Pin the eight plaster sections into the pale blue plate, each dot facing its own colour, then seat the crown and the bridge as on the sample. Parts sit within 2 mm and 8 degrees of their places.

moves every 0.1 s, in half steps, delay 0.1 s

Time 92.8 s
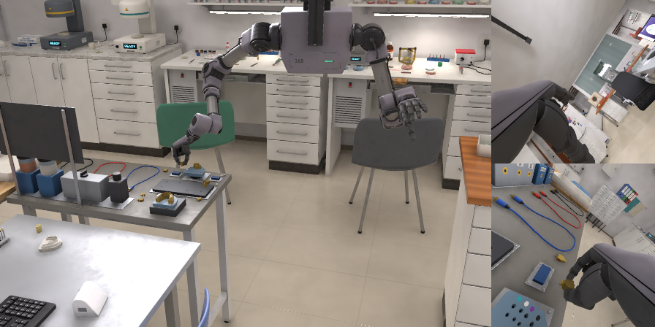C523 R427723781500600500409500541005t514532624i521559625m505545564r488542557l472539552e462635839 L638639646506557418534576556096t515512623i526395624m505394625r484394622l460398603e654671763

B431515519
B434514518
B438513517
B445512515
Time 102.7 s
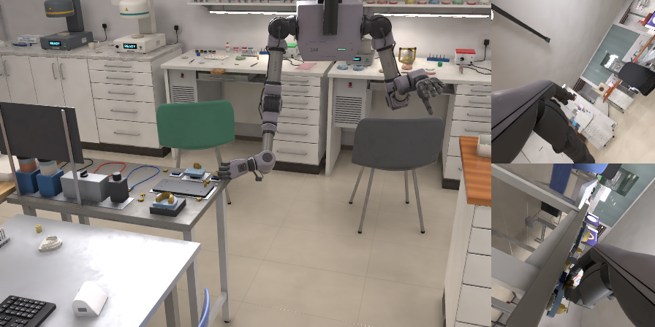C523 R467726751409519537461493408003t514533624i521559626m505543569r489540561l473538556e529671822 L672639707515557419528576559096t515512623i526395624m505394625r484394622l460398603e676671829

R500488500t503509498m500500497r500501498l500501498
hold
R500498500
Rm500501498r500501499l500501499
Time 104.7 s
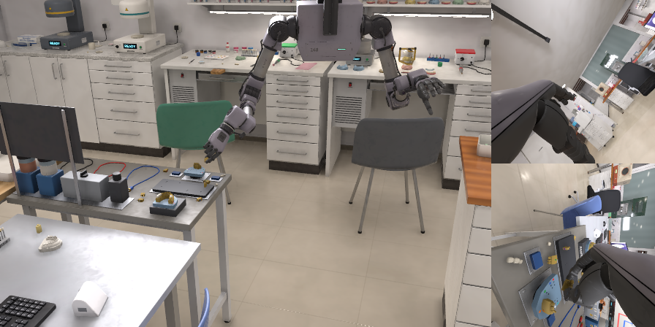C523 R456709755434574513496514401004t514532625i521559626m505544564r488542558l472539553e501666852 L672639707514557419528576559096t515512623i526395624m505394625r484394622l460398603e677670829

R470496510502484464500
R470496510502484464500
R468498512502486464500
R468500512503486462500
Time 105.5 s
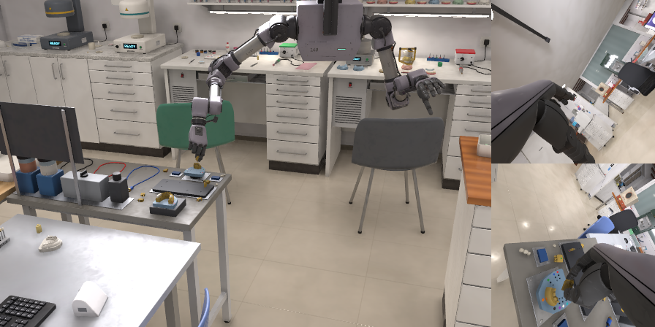C523 R445710760475597506526513404004t515532625i521559626m505544564r488542558l472539553e468636855 L672639707514557419528576559096t515512623i526395624m505394625r484394622l460398603e677671829

R465510510502486464500
R471514508502486466500
R479520505502486468500
R486520502501488474500
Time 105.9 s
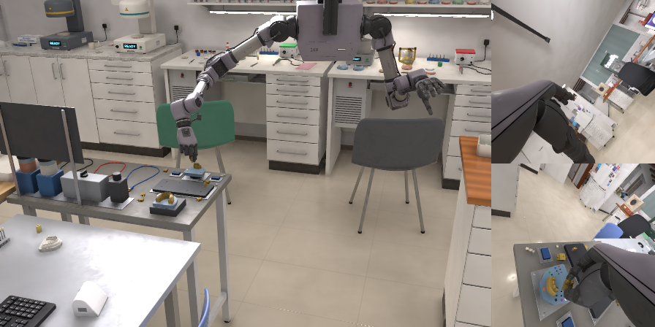C523 R439712762498600506537507407004t515532625i521559626m505544564r488542558l472539553e465633846 L672639707515557419528576559096t515512623i526395624m505394625r484394622l460398603e676671829

R494520501500492480500
R498522502501496490500
R502524502
R500516500
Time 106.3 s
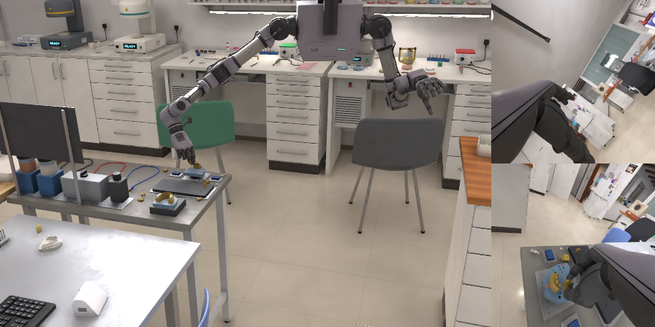C523 R437716762513599507544500410004t515532625i521559626m505544564r488542558l472539553e469638834 L672639707515557419528576559096t515512623i526395624m505394625r484394622l460398603e676671829

hold
hold
hold
R500504502502500496500
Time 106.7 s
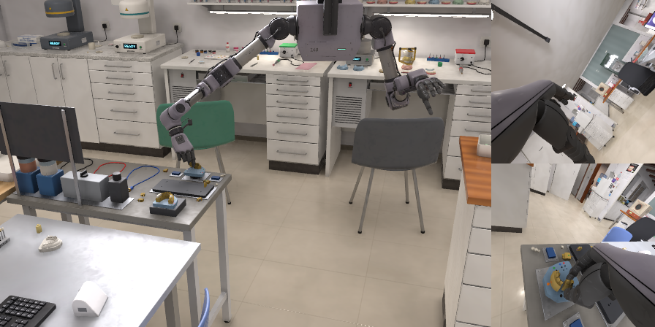C523 R437718762513599507544501410004t515532625i521559626m505544564r488542558l472539553e470639832 L672639707515557419528576559096t515512623i526395624m505394625r484394622l460398603e676671829

R502506502503500492500
R502506500
R502506500
R500504500
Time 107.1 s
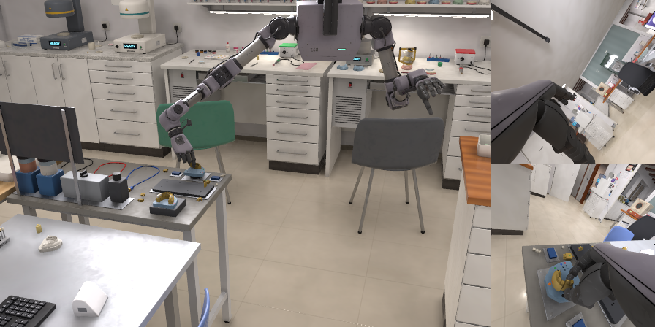C523 R438719762516598508544500410004t515532625i521559626m505544564r488542558l472539553e471639829 L672639707515557419528576559096t515512623i526395624m505394625r484394622l460398603e676671829

hold
hold
hold
R500504500
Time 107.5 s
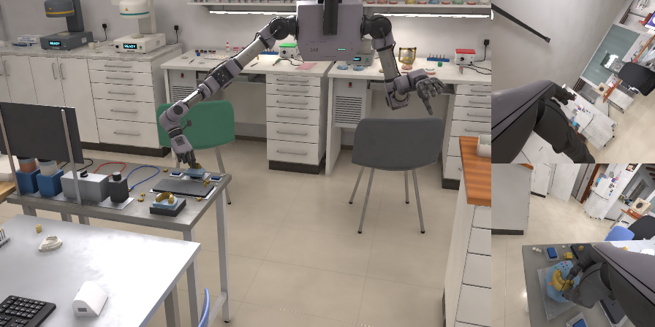C523 R438719762516598509544501410004t515532625i521559626m505544564r488542558l472539553e471640828 L672639707515557419528576559096t515512623i526395624m505394625r484394622l460398603e676671829

R500506500
R500506500
R500506500
R500506500
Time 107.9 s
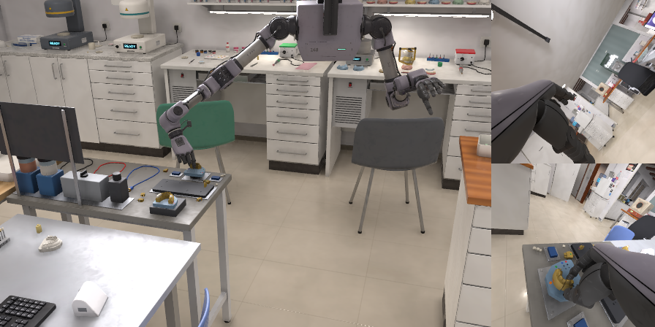C523 R438720762516598509544501410004t515532625i521559626m505544564r488542558l472539553e472640827 L672639707515557419528576559096t515512623i526395624m505394625r484394622l460398603e676671829

R500506500
R500504500
hold
hold
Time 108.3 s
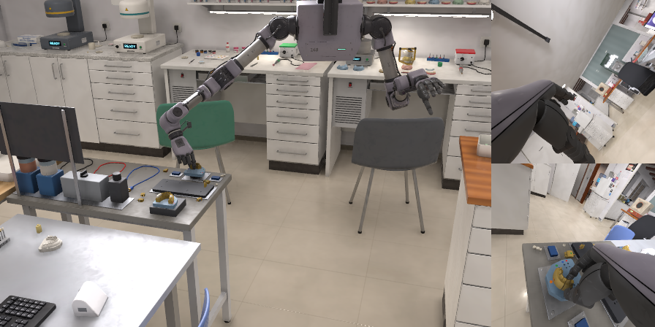C523 R438721762516598508544501410004t515532625i521559626m505544564r488542558l472539553e472640826 L672639707515557419528576559096t515512623i526395624m505394625r484394622l460398603e676671829

Rt501505499i500495499
Rt499500500i500499500
Rt500499500i500501500
hold
Rt500499500i500501500
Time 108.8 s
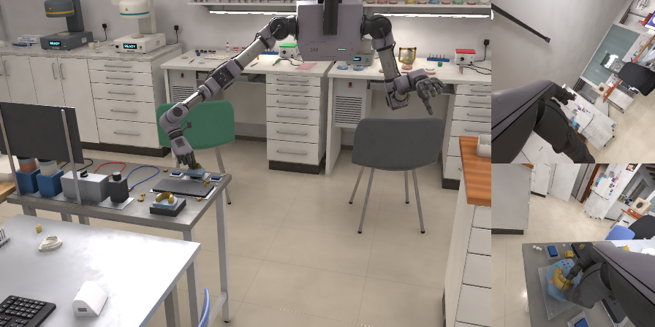C523 R438721762516598509544501410006t514531625i522560626m505544564r488542558l472539553e472640826 L672639707515557419528576559096t515512623i526395624m505394625r484394622l460398603e676671829

Ri500501500
Rt500495500i500505500m500500501
Ri501505499m500499505r500499504l500499503
Rt501497499m500500506r500499505l500499505
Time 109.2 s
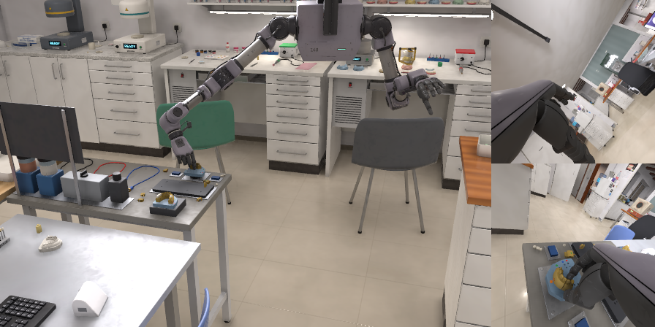C523 R438721762516598509544501410009t514529625i522562626m505544564r488542558l472539553e472640826 L672639707515557419528576559096t515512623i526395624m505394625r484394622l460398603e676671829

Rt501500500m500500506r500499505l500499505
Rm500500505r500499504l500499504
Rr500499503
Rm500500502
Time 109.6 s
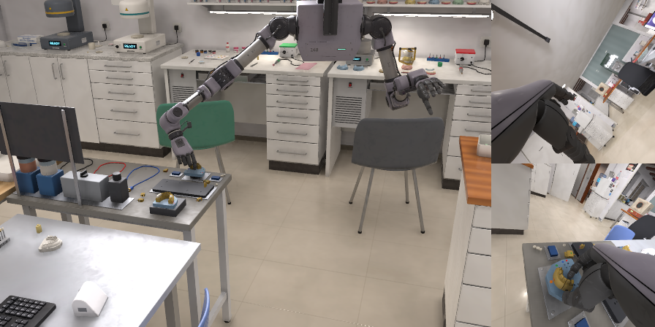C523 R438721762516598509544501410013t515527625i522566625m505544571r489541563l473538558e472640826 L672639707515557419528576559096t515512623i526395624m505394625r484394622l460398603e676671829

Rr500500501
Rm500500501
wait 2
R500492500500492504500
R502482496499486508500
R508470487502484516500
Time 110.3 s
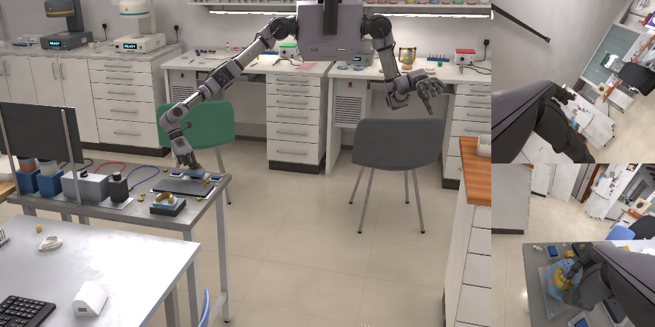C523 R438721762516598509544501410013t515527625i522566625m505544574r489540566l473537559e472640826 L672639707515557419528576559096t515512623i526395624m505394625r484394622l460398603e676671829

R517470474507490521500t500499499
R523480461511506522500
R526494453512524518500t500499500
R524502455508534515500
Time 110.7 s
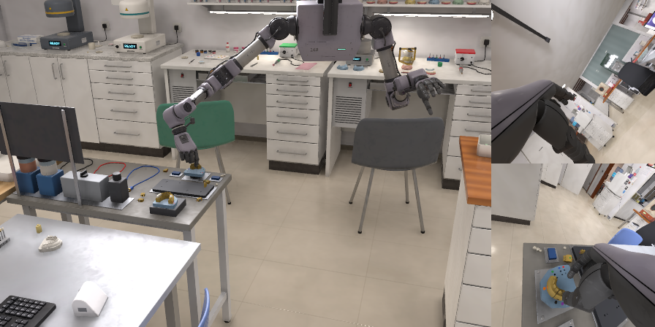C523 R440716758501599514549511414013t515527624i522566625m505544574r489540566l473537559e472641832 L672639707515557419528576559096t515512623i526395624m505394625r484394622l460398603e676671829

R521504458504536513500
R519504460500538512500
R519504462499538512500
R518504466497538510500
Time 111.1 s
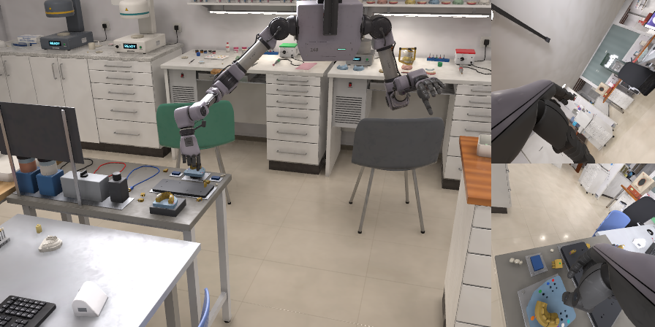C523 R444716749496598519525519405014t515526625i522566625m505544574r489540566l473537559e477647831 L672639707515557419528576559096t515512623i526395624m505394625r484394622l460398603e676671829

R516504468495538507500
R516504468491538507500
R516504470489536505500
R516506472489536505500
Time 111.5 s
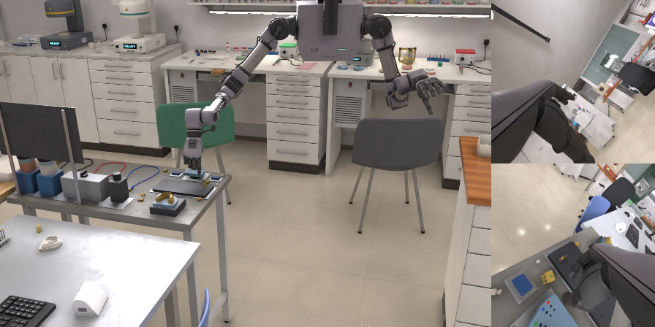C523 R447717742495599516497516401014t515526625i522566625m505544574r489540566l473537559e483653830 L672639707515557419528576559096t515512623i526395624m505394625r484394622l460398603e676671829

R516504470490538503500
R518504468488538502500
R516504468486536502500
R518506468486534500500
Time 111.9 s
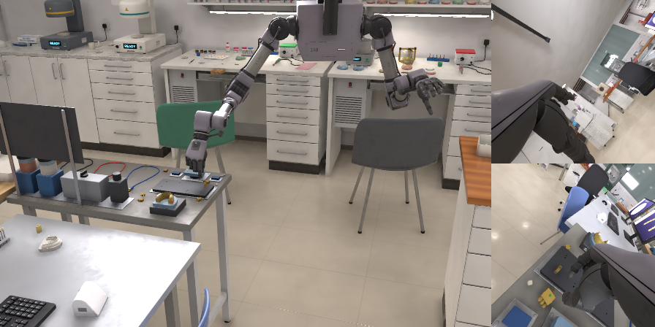C523 R451717736497599510471508405014t515526625i522566625m505544574r489540566l473537559e490658829 L672639707515557419528576559096t515512623i526395624m505394625r484394622l460398603e676671829

R518508468486532498500
R513514475490526497500
R508516483494520497500
R503512490498512498500
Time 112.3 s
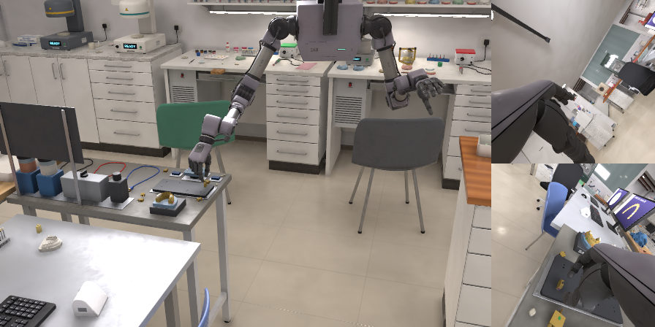C523 R454719730499600502452501412014t515526625i522566625m505544574r489540566l473537559e497662825 L672639707515557419528576559096t515512623i526395624m505394625r484394622l460398603e676671829

hold
R500500500
hold
R500502500
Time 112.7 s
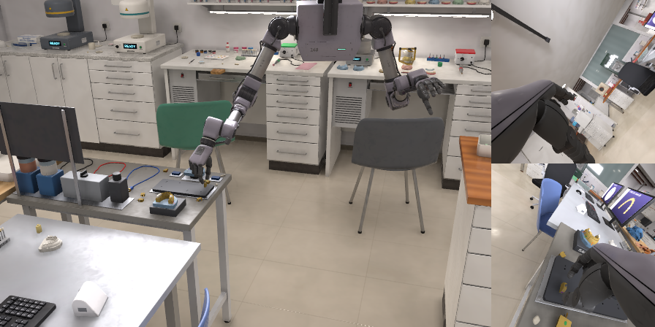C523 R455721728501600500446500416014t515526625i522566625m505544574r489540566l473537559e499662823 L672639707515557419528576559096t515512623i526395624m505394625r484394622l460398603e676671829

R500512500
R500522498
R502524498502500500500
R500520500
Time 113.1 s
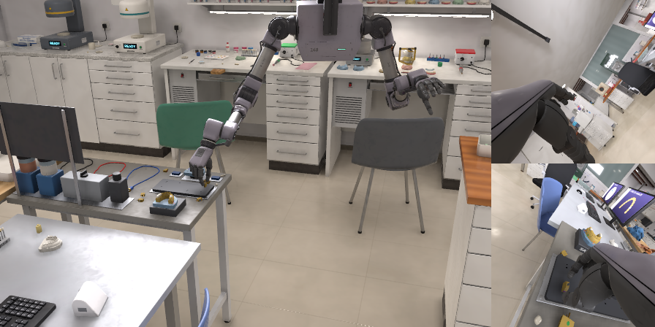C523 R455724728501600500446501416014t515526625i522566625m505544574r489540566l473537559e500662822 L672639707515557419528576559096t515512623i526395624m505394625r484394622l460398603e676671829

hold
hold
hold
Rt500504500i500497500
Rt500506500i499496500
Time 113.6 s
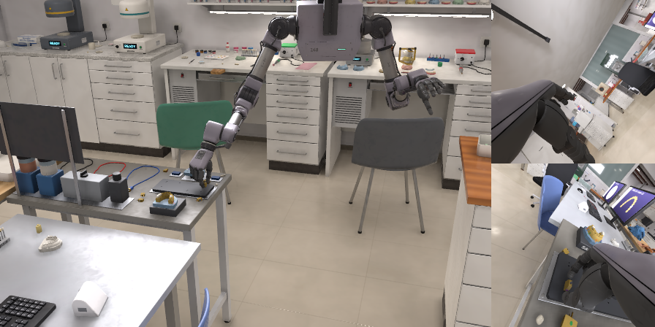C523 R455725728500600501446501416014t515526625i522566625m505544574r489540566l473537559e501662821 L672639707515557419528576559096t515512623i526395624m505394625r484394622l460398603e676671829

R500502500t500506500i500496500
Rt500505500i499495500
Rt500505500i500495500
Rt500501500i500499500
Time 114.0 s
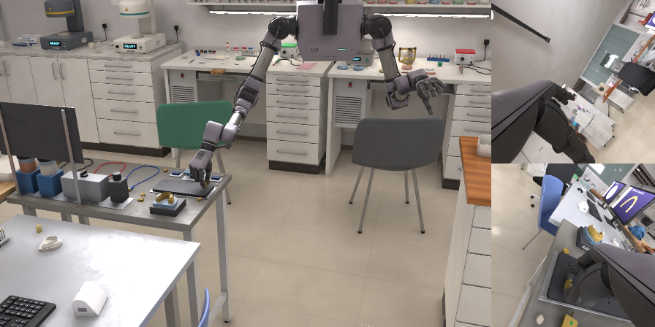C523 R455725728500600501446501416005t515532625i522561626m505544574r489540566l473537559e501662821 L672639707515557419528576559096t515512623i526395624m505394625r484394622l460398603e676671829

Rt501505498i500496498m500500499r500500499l500500499
Rt501508497i499493497m500500497r500500497l500500497
R500496500
R500492500t501508498i499493498m500500497r500500497l500500497
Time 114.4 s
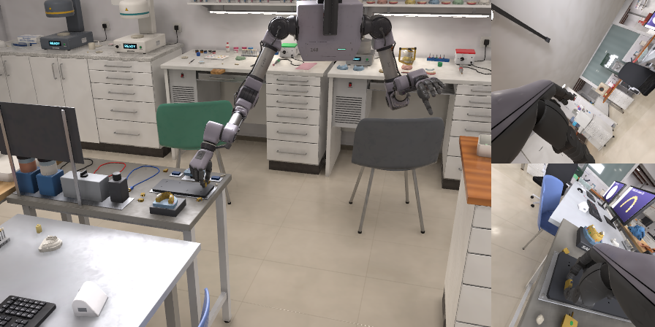C523 R455725728500600501446501416003t514534624i522560625m505544572r489540564l473537557e501662821 L672639707515557419528576559096t515512623i526395624m505394625r484394622l460398603e676671829

R500488500m500500497r500500497
R500486500m500500497l500500498
R500484500i499492498m500500497r500500497l500501498
R498482500
